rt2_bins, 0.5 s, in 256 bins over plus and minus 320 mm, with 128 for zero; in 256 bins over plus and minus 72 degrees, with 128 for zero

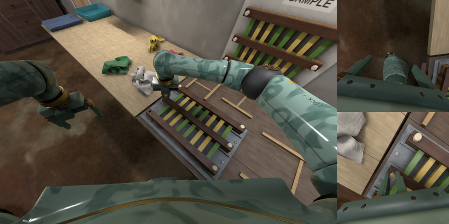R 538 -2 80, 18 0 -98, -2 -100 0, 16. L 376 323 128, 0 0 -100, 39 -92 0, 110. Base. Camera 152 -2 518, 54 -2 -84, -3 -100 0

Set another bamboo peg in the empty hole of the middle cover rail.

0 128 128 127 128 128 128 191 128 128 128 128 128 128 0 128 128 128
